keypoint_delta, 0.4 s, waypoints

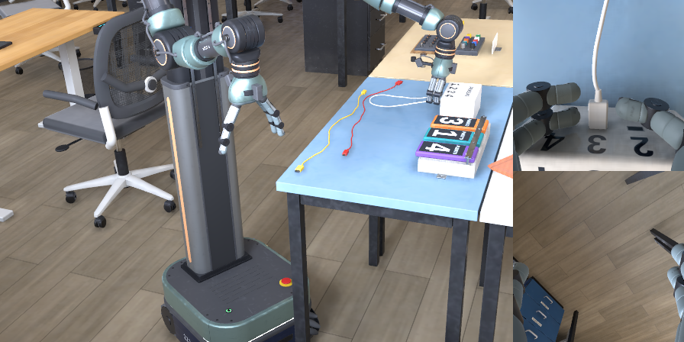R -55 605 1372, 0 100 0, 81 0 58, 126, tips 0 -75 146, 12 74 147, -12 74 147. L 504 796 1988, -13 99 1, 44 5 90, 28, tips 0 23 129, 12 -22 131, -12 -23 130. Base. Camera 839, -3 45 89, 100 7 0

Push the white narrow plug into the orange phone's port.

R500500500 L454437523501500501501500501t500500500i500501500m500499500 B500500500
